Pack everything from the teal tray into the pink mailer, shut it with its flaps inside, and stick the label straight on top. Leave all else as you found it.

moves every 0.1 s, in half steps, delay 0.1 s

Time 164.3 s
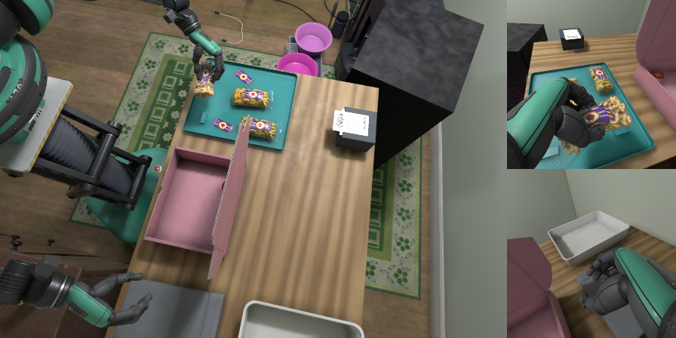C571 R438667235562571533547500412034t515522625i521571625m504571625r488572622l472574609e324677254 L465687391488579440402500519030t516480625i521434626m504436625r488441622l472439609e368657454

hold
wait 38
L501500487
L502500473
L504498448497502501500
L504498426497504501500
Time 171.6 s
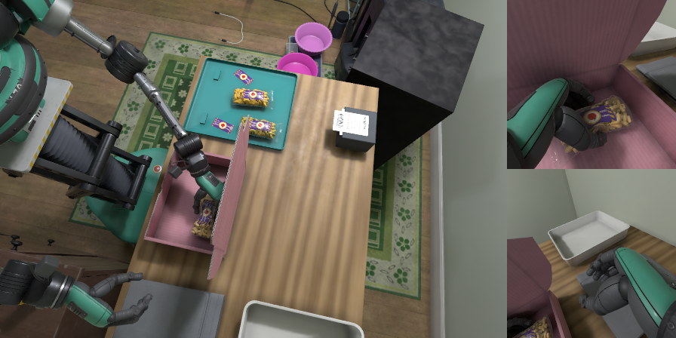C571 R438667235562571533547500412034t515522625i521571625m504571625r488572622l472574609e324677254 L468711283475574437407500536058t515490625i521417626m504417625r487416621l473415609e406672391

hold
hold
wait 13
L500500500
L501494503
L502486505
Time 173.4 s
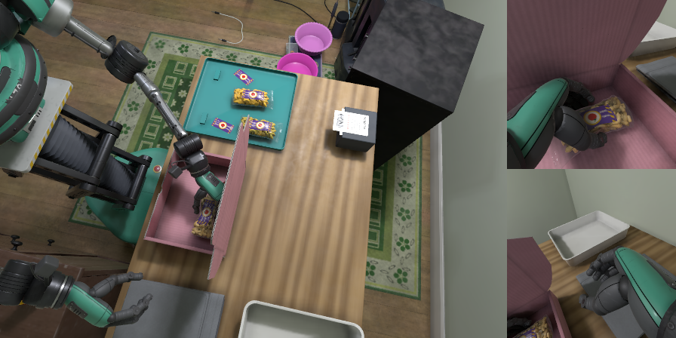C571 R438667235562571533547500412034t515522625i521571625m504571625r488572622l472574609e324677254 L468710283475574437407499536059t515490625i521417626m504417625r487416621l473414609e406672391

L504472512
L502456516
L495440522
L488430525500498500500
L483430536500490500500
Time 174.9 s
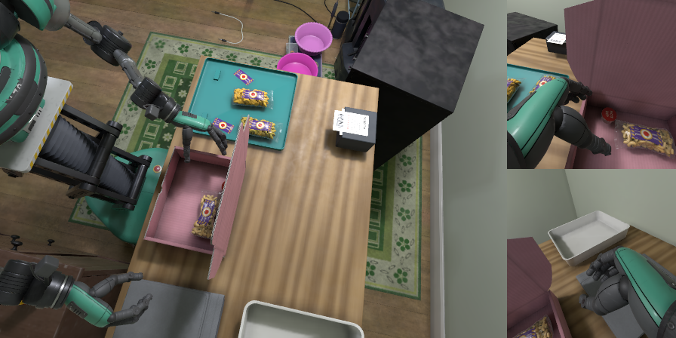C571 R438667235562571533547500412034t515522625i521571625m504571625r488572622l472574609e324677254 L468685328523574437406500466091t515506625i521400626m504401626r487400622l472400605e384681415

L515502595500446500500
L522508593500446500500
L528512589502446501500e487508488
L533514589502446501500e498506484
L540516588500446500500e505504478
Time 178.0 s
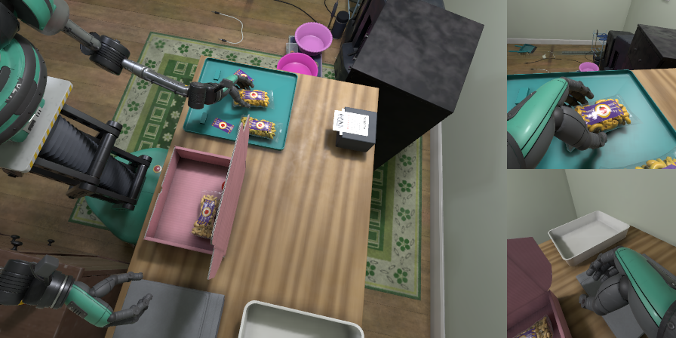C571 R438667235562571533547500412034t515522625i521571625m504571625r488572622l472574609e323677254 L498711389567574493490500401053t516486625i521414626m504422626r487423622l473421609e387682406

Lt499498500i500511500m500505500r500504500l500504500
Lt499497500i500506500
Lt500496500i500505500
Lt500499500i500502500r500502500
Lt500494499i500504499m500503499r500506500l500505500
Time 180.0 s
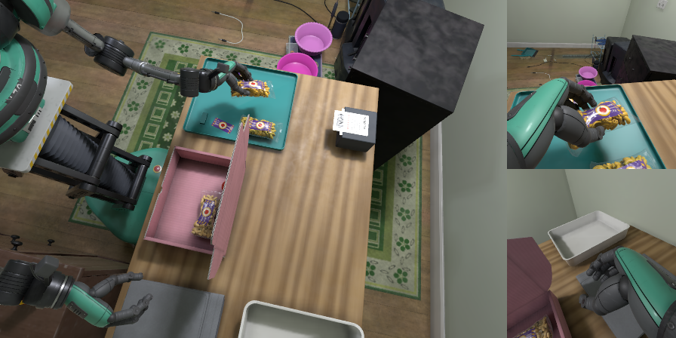C571 R438667235562571533547500412034t515522625i521571625m504571625r488572622l472574609e324677254 L497688384567574493489500401034t516479625i521429625m504432625r487435622l473434609e392680403

hold
hold
hold
hold
hold
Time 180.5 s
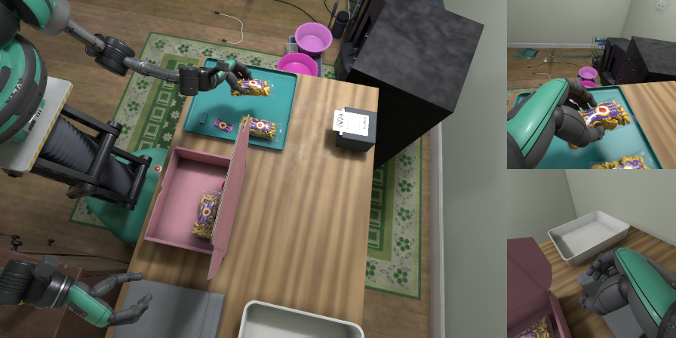C571 R438667235562571533547500412034t515522625i521571625m504571625r488572622l472574609e324677254 L497687384567574493489500401034t516479625i521430625m504432625r487436622l473435609e392680403

hold
Lm500501500
hold
hold
hold
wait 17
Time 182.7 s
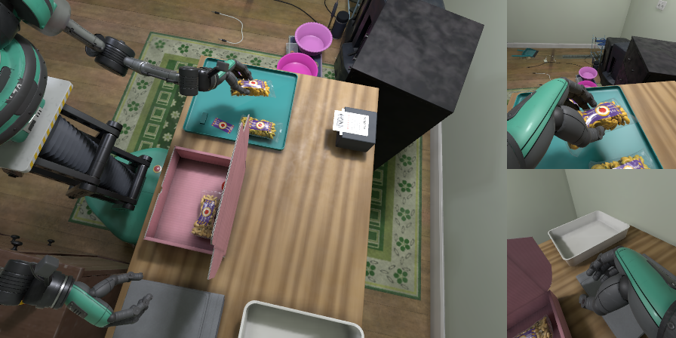C571 R438667235562571533547500412034t515522625i521571625m504571625r488572622l472574609e324677254 L497687384567574493489500401033t516479625i521430625m504433626r487436622l473435609e392680403

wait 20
L493500491500506500500
L485500479500512500500
L473500461500522500500
L462500445500532500500
L453498431500542500500
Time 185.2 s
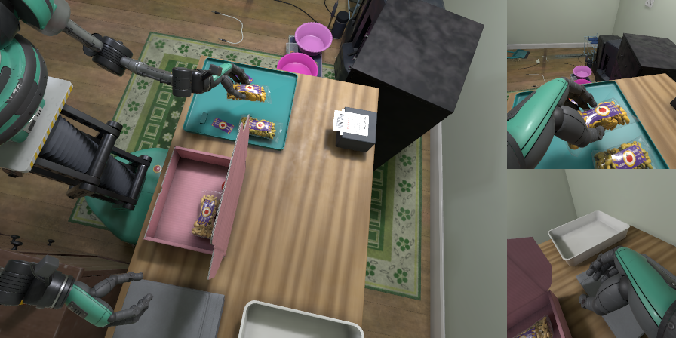C571 R438667235562571533547500412034t515522625i521571625m504571625r488572622l472574609e324677254 L491687375564574481472500404033t516479625i521430625m504433626r487436622l473435609e388682405

L446496422500548500500e464506531
L442496414500552500500e469504533
L441498411500552500500e474502531
L443500412497552501500e479500524
L445498413497552501500e486498523
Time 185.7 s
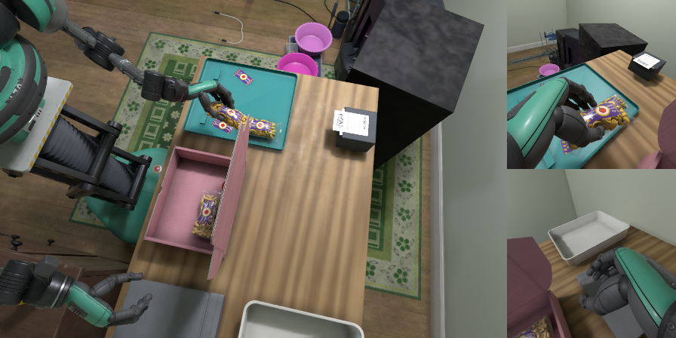C571 R438667235562571533547500412034t515522625i521571625m504571625r488572622l472574609e324677254 L476685352550574455433500425033t516479625i521430625m504433626r487436622l473435609e380683412

L448498410500552500500e495496517
L451502409500552500500e504496512
L454502406500552500500e512494507
L457504405499552502500e521494502
L460504403500552500500e528494496
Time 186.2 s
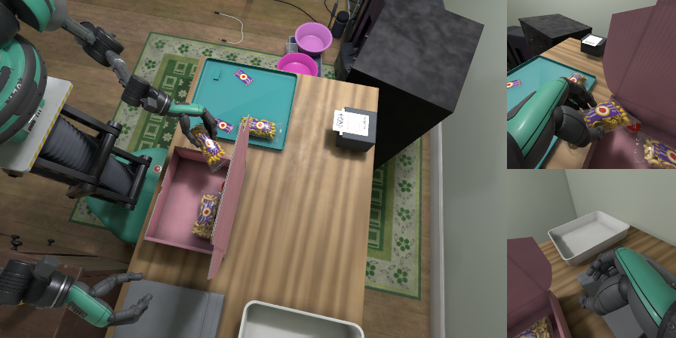C571 R438667235562571533547500412034t515522625i521571625m504571625r488572622l472574609e324677254 L464685330528574439409500458033t516479625i521430625m504433626r487436622l473435609e381682414

L461506404500554500500e532494491
L462506402500552500500e538492485
L462504402497552501500
L462508402497552501500
L463512405500550500500
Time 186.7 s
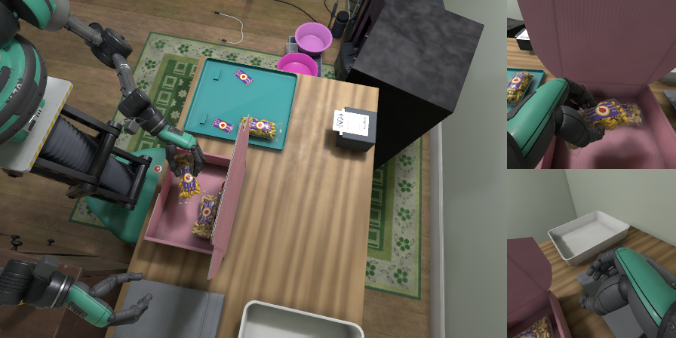C571 R438667235562571533547500412034t515522625i521571625m504571625r488572622l472574609e324677254 L452687303495574433400500507033t516479625i521430625m504433626r487436622l473435609e390680410

L469526416500546500500
L477542430500540500500
L486562451500530500500
L492574467500522500500
L498578484500512500500
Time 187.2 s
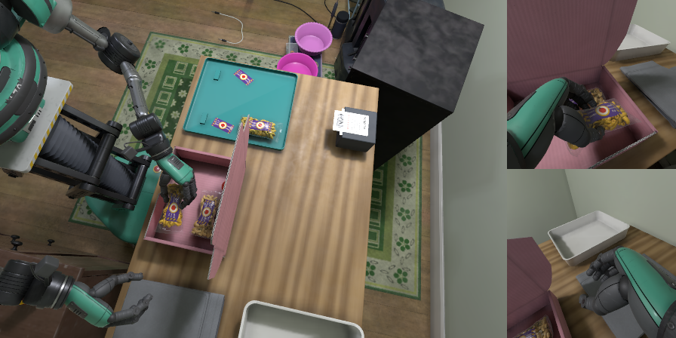C571 R438667235562571533547500412034t515522625i521571625m504571625r488572622l472574609e324677254 L446700288476574438406500535033t516479625i521430625m504433626r487436622l473435609e397678404

L500570494
L500556500
L500540500500500500500
L500524500t499500500i500497501m500497500r500496500l500496501
L500512500t499506500i500491501m500490500r500488500l500489501
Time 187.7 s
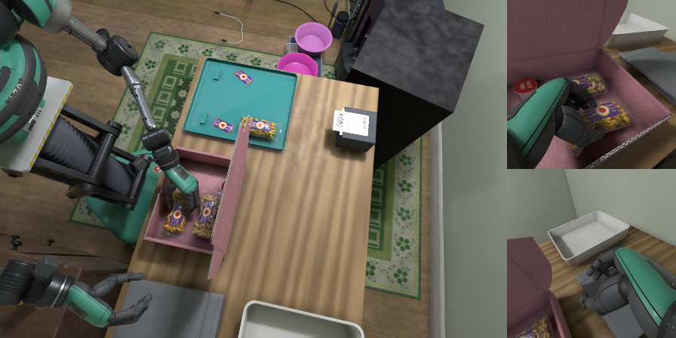C571 R438667235562571533547500412034t515522625i521571625m504571625r488572622l472574609e324677254 L446710288476574438407500536036t515480625i521428626m504431626r487433622l472432610e395679403

Lt499510500i500487500m500485500r501486500l499482500
Lt500509499r501488500l500485499
Lr500490500
Lt500502500l501497499
hold
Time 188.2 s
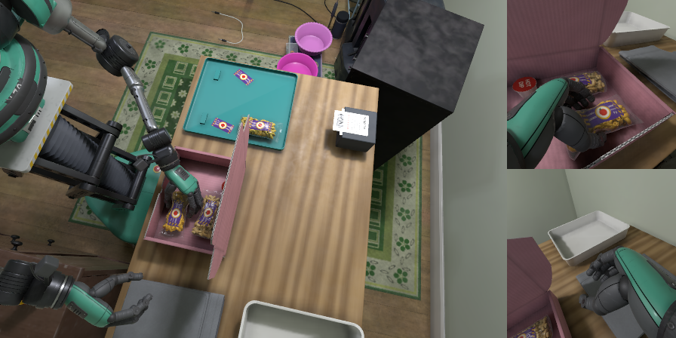C571 R438667235562571533547500412034t515522625i521571625m504571625r488572622l472574609e324677254 L446711288476574438407500536058t515490624i521417625m504417626r487417622l472415609e395679403

hold
hold
hold
hold
hold
hold
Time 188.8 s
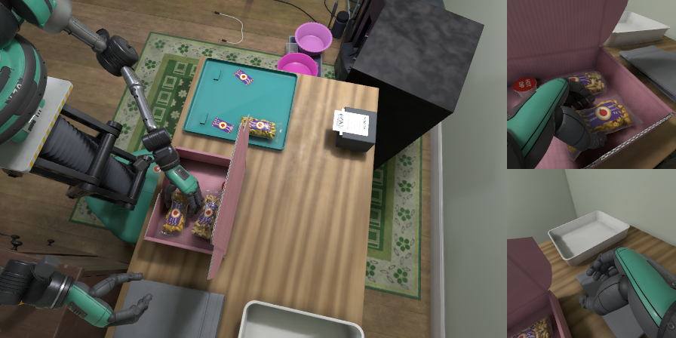C571 R438667235562571533547500412034t515522625i521571625m504571625r488572622l472574609e324677254 L446711288476574438407500536058t515490625i521417625m504417626r487416622l473414609e395679403

hold
hold
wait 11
L501496503
L503488508e511494511
L506472511
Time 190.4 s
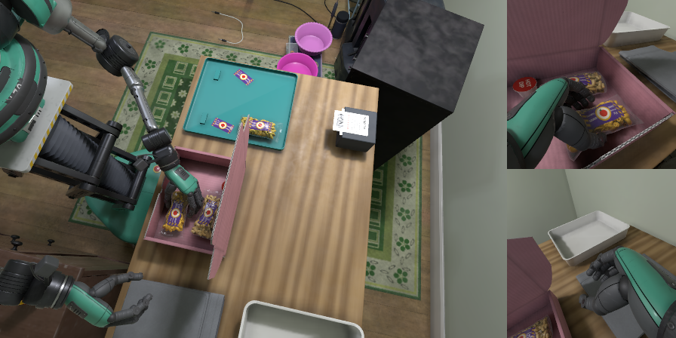C571 R438667235562571533547500412034t515522625i521571625m504571625r488572622l472574609e324677254 L446709289476574438407500536058t515490625i521417625m504417626r487416622l473414609e396679404

L505458515
L506438518
L506428522500496500500
L509428530500488500500
L511440541499480502500t500502500i500497500m500497500r500498500l500497500
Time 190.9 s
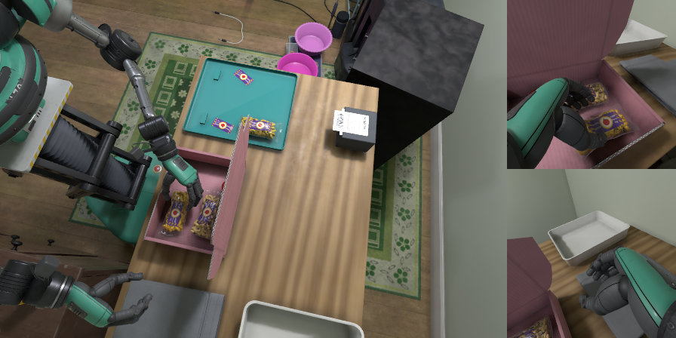C571 R438667235562571533547500412034t515522625i521571625m504571625r488572622l472574609e324677254 L448694294478574437405500533058t515490625i521417625m504417626r487416622l473414609e398677408

L518456555499470502500t500508500i500492500m500492500r500492500l500493499
L524472568500462500500t500513500i500487500m500487500r500487500l500489497
L529486577500454500500t500514499i500488500m500486499r500487499l500490496e463510528
L532492580500448500500t500509500i500492500e460512525
L533496583500446500500i500496500
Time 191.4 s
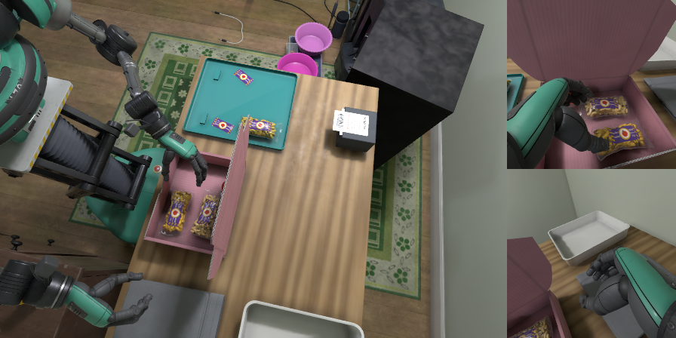C571 R438667235562571533547500412034t515522625i521571625m504571625r488572622l472574609e324677254 L455686311501574433400500498090t515505624i521401625m504401625r487401621l473402606e390679414

L533498583500446500500l499497499
L533496583500448500500
L536496582500448500500
L536498582501446498500e478508491
L539500579501446498500e487508484
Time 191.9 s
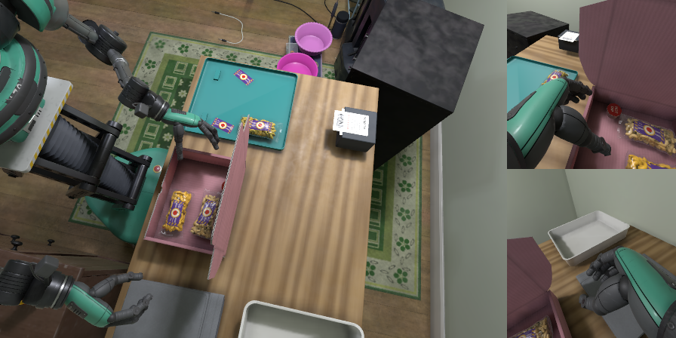C571 R438667235562571533547500412034t515522625i521571625m504571625r488572622l472574609e324677254 L464685330528574439409499458092t515506625i521400626m504400625r487400621l472400605e381682415

L544504572500446500500e497508475
L553510567500446500500e506506464
L560514559502446501500e516504455
L566518555502446501500e528502449
L570522550500446500500e538496449
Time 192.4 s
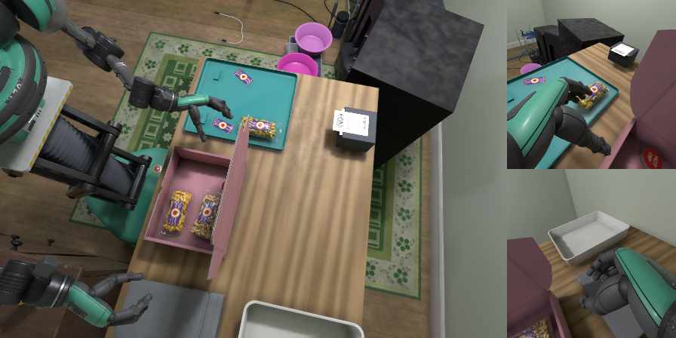C571 R438667235562571533547500412034t515522625i521571625m504571625r488572622l472574609e324677254 L477686349552574458438500422092t515506625i521400626m504400625r487400621l472400604e383683406

L569522548501448498500e556486464
L562518543501454498500e563478478
L551516538502462501500e561476488
L538510529500472500500e543480490
L524508516500482500500
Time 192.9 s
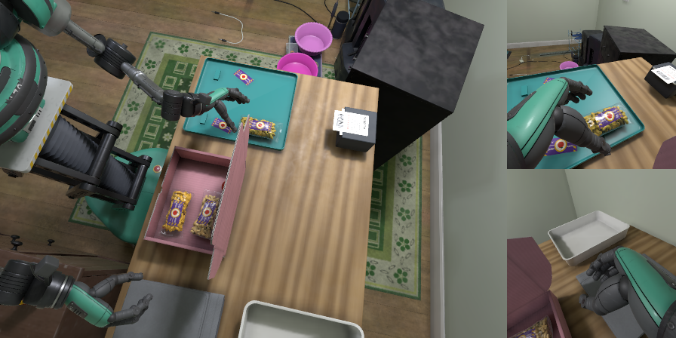C571 R438667235562571533547500412034t515522625i521571625m504571625r488572622l472574609e324677254 L494690361565574483475500403092t515506625i521400626m504400625r487400621l472400604e396679401

L510504506500492500500
hold
hold
hold
L509516499500504500500m500501500r500502500l500502501
L519530497500508500500t500496501i500503501m500502501
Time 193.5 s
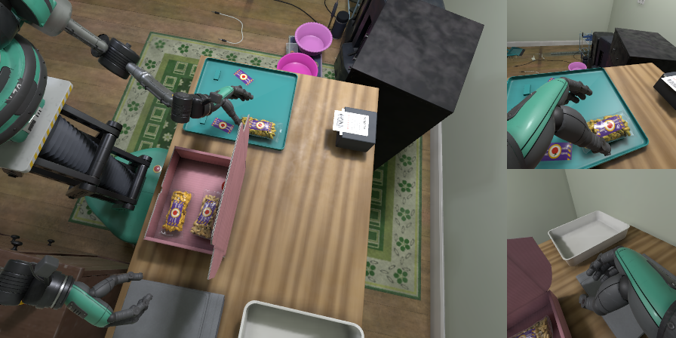C571 R438667235562571533547500412034t515522625i521571625m504571625r488572622l472574609e324677254 L495691362566574486479500402092t515506625i521400626m504400625r487400621l472400605e397678400

L530552495502514501500t500500499i500502500l500499500
L538564492502518501500t501500500i500501500r500502501l500502501
L538568492499516502500t500496501i500502500m500502500
L532558491500512500500t500497500i500502500m500503500
L523546492500506500500t500498500i500501500m501500500r500501500
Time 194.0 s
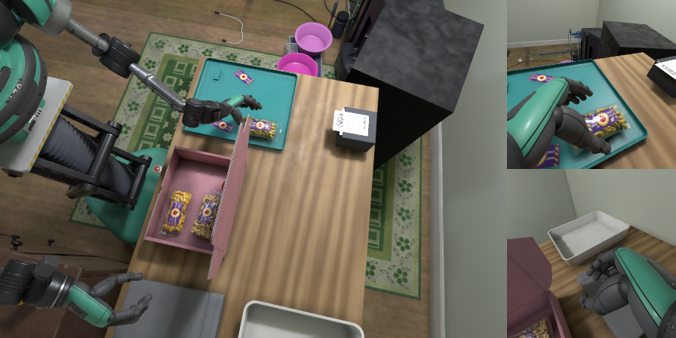C571 R438667235562571533547500412034t515522625i521571625m504571625r488572622l472574609e324677254 L504705360563575478467500406084t515502626i521403626m504403626r487403622l472404606e399677399

L514536493t500504499m500501500l500502501
L508522497t500498499i500505499m500506499r500507500l500507503
L504514500t500491499i500510499m500511499r500511500l500511502
Li500510500m500512500r500511500l500511502
Lt500490499i500512500m500512500r500511500l500511500
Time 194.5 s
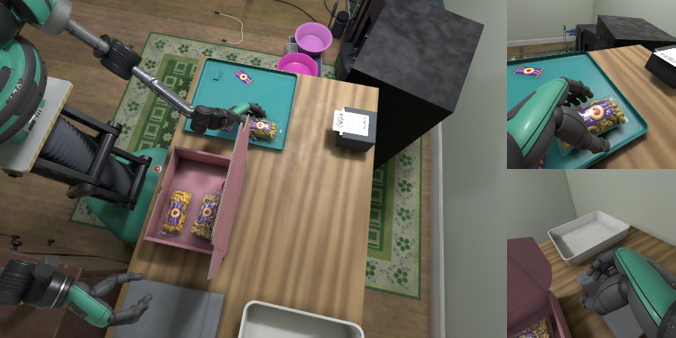C571 R438667235562571533547500412034t515522625i521571625m504571625r488572622l472574609e324677254 L506711359563575478466500406071t515497625i521411625m504411625r487412622l473414609e399677398

Lt500488500i500513500m500512500r500512500l500510500
Lt500488500i500512500m500511500r500510500l500504500
Lt500489500i500505500m500505500l500503500
Lt500497500i500504500m500503500
Lt500497500
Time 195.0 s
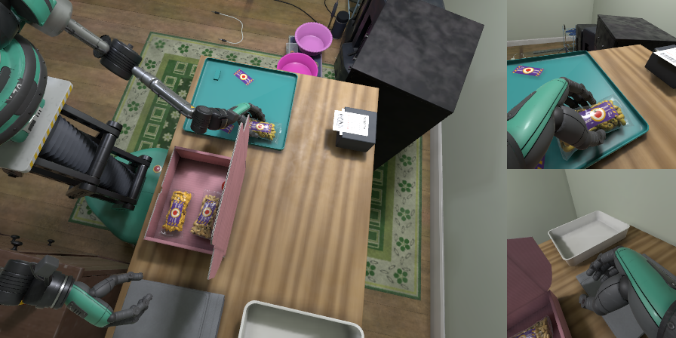C571 R438667235562571533547500412034t515522625i521571625m504571625r488572622l472574609e324677254 L506711359563575478466500406043t515483624i521425626m504426625r487426622l472424609e399677398

Lt499500500i500501500m500501500r500502500l500502500
Lt500494499i500503499m500502499r500506500l500505500
Lt500491499i500504499l500505500
Lm500502500
Li500504500l500502500
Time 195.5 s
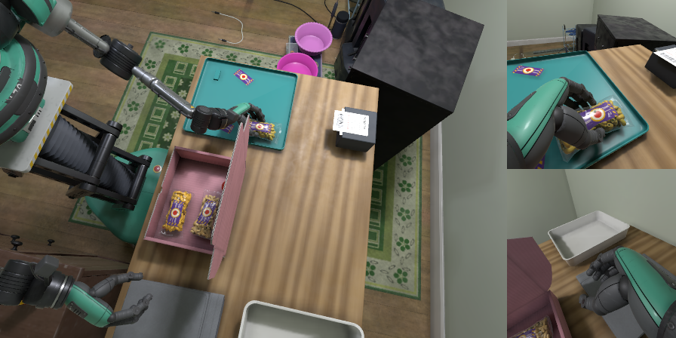C571 R438667235562571533547500412034t515522625i521571625m504571625r488572622l472574609e324677254 L506711359563575478466500406038t515480624i521427625m504428624r487430622l472429609e399677398

Lt500495499m500502500r500503499l500502500
L500500500t500494499i500504500m500502500l500503500
L500496500t500495500m500502500r500503500e506496507
L498486499t500497500r500503500l500502500
L498472499t500498500m500501500r500503500l500502500
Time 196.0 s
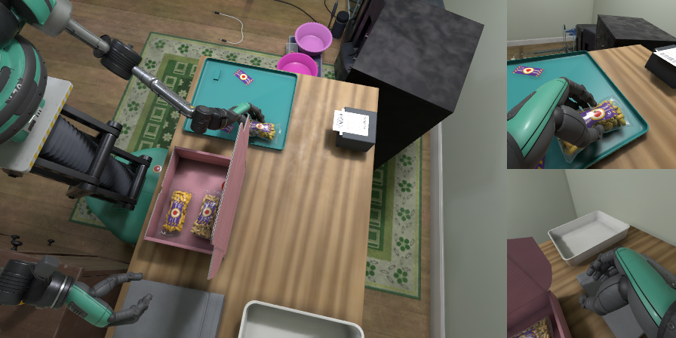C571 R438667235562571533547500412034t515522625i521571625m504571625r488572622l472574609e324677254 L506709359563574478466500406032t516477624i521430625m504431625r487433622l472432609e400676398

L494458500m500502500r500504499l500503500
L487442501t500498500m500501500
L480432502t499499500
L476430505
L476434505e503498514
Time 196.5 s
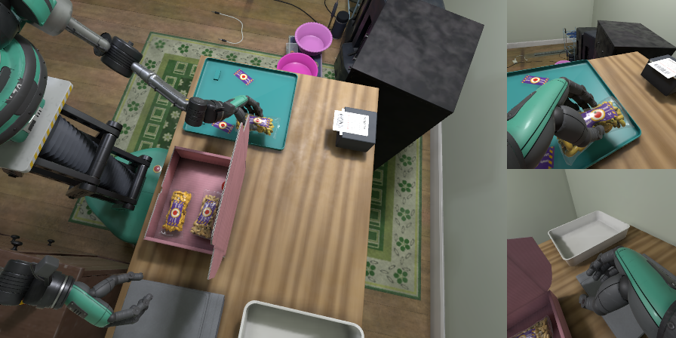C571 R438667235562571533547500412034t515522625i521571625m504571625r488572622l472574609e324677254 L503696359563575477466500406033t515479625i521431625m504432625r487436622l472434609e399677400

L481452503
L488470502
L495486502
hold
hold
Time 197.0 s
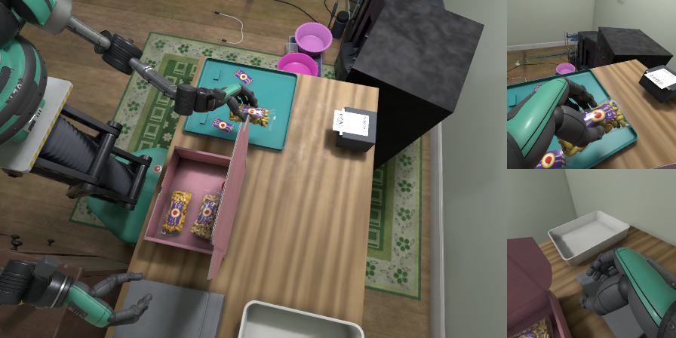C571 R438667235562571533547500412034t515522625i521571625m504571625r488572622l472574609e324677254 L500687360563575477466500406033t515479625i521431625m504432625r487436622l472435609e400676402

hold
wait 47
L490500494
L476500486501502503500
L454498475502504505500
L435498465503506508500
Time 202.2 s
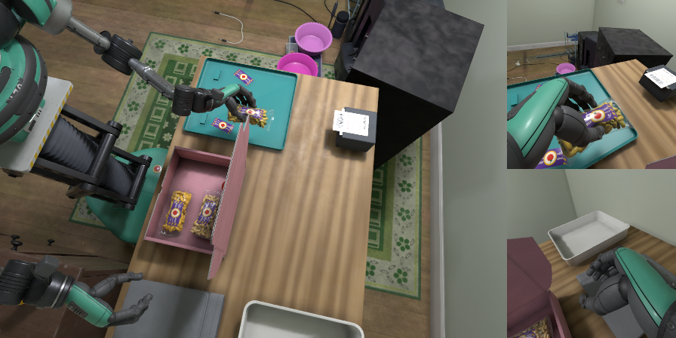C571 R438667235562571533547500412034t515522625i521571625m504571625r488572622l472574609e324677254 L497686358562575477465500406033t515479625i521431625m504432625r487436622l472434609e398677402

L418496453504508510500
L407494447506510511500e479510487
L408496439505510513500e485508479
L417498429505510513500e490506466
L427502418505510513500e495502448
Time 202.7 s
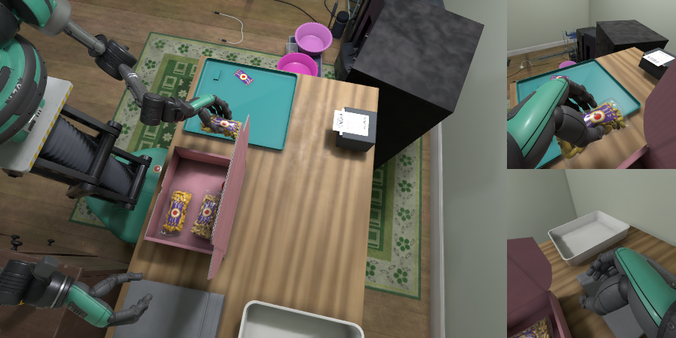C571 R438667235562571533547500412034t515522625i521571625m504571625r488572622l472574609e324677254 L473685344552582476457501410033t515479625i521431625m504432625r487436622l472435609e393680397

L436502409505510513500e500498437
L442506403505510513500e501492429
L450510402505508513500e504488428
L457524411504504510500e512484440
L464540429504500510500e511486453
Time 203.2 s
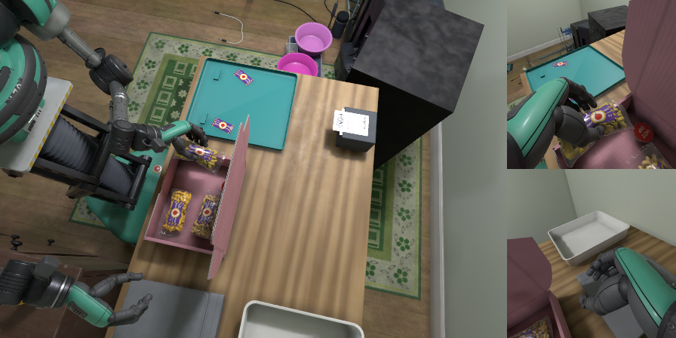C571 R438667235562571533547500412034t515522625i521571625m504571625r488572622l472574609e323677254 L459687320541588477451501413033t515479625i521431625m504432625r487436622l472435609e393678381

L476562453503496508500e511488474
L487574473501494507500e515490491
L496580490500494504500e519492506
L499574497499496502500e521494513
L500558500499498502500e511496511
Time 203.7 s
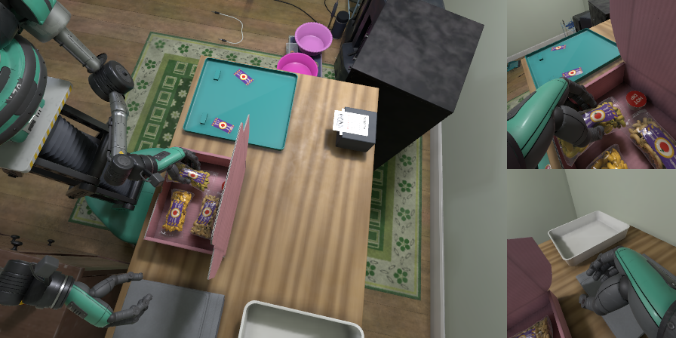C571 R438667235562571533547500412034t515522625i521571625m504571625r488572622l472574609e324677254 L455705313538590481455500411033t515479625i521431625m504432625r487436622l472435609e397676378

L499542502e502500505
L498524499t500501500i500497501m500497501r500496501l500496500
L500514500500500500500t500507500i500490501m500490501r500487501l500487501
Lt500510500i500487500m500486500r500482500l499482500
Lt500510499i500489499r501486499l501486499
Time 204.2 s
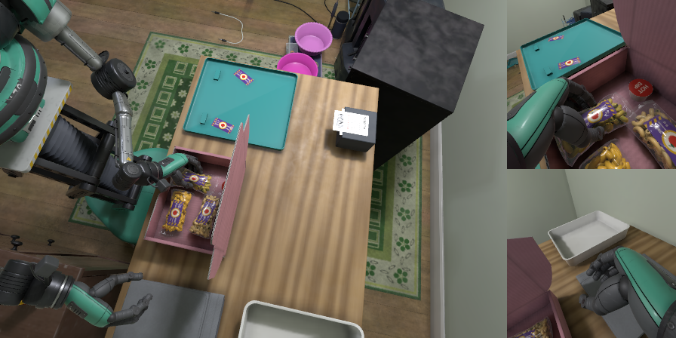C571 R438667235562571533547500412034t515522625i521571625m504571625r488572622l472574609e324677254 L455711313538590481455500410048t515485625i521422626m504422626r487424623l472422610e397676379

L500502500l501492499
Lt500502500m500498500
Lr500499500
hold
hold
